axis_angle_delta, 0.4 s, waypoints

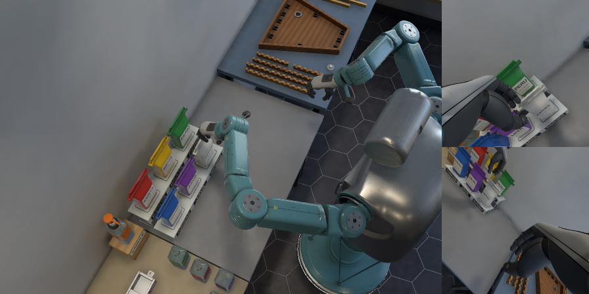R 407 -122 323, 2 -7 -100, 94 34 0, 27, tips 15 25 125, 21 68 125, 4 68 125. L 595 255 294, 0 -1 -100, -96 -28 0, 28, tips 15 -26 125, 21 -68 126, 4 -69 126. Base. Camera 32 708 1641, 34 -30 -89, -74 -67 -6

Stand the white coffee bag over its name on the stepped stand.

done
